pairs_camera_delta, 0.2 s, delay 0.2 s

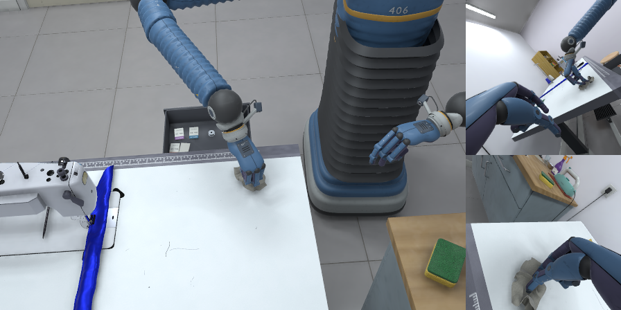R 54 66 1273, 5 60 79, 51 67 -54, 4, tips 15 18 145, 16 37 139, 6 36 76, -9 33 63. L 373 15 1168, -51 68 52, 76 8 65, 17, tips 17 -19 144, 15 -67 142, 6 -34 81, -9 -32 70. Camera 1148, -5 -64 -77

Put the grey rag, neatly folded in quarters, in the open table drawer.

R: position x=+0 y=-3 z=-4 rotation rx=+0.2 ry=+1.3 rz=+1.5 grip=-4 thumb thumb_x=+0 thumb_y=+14 thumb_z=+1 index index_x=+1 index_y=-6 index_z=-3 middle middle_x=+0 middle_y=+0 middle_z=-5 ring ring_x=+0 ring_y=+2 ring_z=-5 | L: position x=+0 y=+1 z=+0 grip=+1 thumb thumb_x=-1 thumb_y=+3 thumb_z=-1 index index_x=+0 index_y=+0 index_z=+0 middle middle_x=+0 middle_y=+0 middle_z=+0 ring ring_x=+0 ring_y=+0 ring_z=+0
